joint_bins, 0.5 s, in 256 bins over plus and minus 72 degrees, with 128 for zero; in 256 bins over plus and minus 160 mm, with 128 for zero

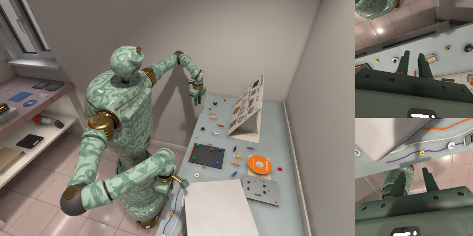R joints 89 74 -75 122 -130 116 11, 415 -340 127, 0 0 -100, -4 -100 0, 40. L joints 114 73 -102 129 127 -107 59, 392 312 133, 1 0 -100, 50 86 1, 21. Torso joints 268. Base. Camera 612 -709 857, -27 73 -63, 95 30 -5

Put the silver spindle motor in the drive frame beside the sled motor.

118 143 129 105 133 114 132 93 128 128 128 128 128 128 128 50 128 128 128 128
